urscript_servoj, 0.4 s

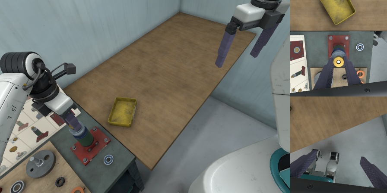R joints 151 27 -122 86 -39 97 -133, 410 -161 317, 0 0 -100, 0 -100 0, 128. L joints 144 64 -131 90 -68 99 149, 432 427 191, 0 0 -100, -78 -63 0, 29. Torso joints 305. Base. Camera 95 249 658, 61 -16 -78, -31 -95 -6
servoj([2.6347, 0.4729, -2.1362, 1.5054, -0.6790, 1.6968, -2.3285]) # right
rq_move(0) # right
servoj([2.5164, 1.1100, -2.2851, 1.5784, -1.1950, 1.7354, 2.6066]) # left
rq_move(198) # left
set_torso([0.305])
set_base([0.000, 0.000, 0.0000])

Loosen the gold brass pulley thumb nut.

servoj([2.5166, 1.1100, -2.2849, 1.5791, -1.1953, 1.7355, 2.6221]) # left
rq_move(176) # left
set_base([0.000, 0.000, -0.0001])
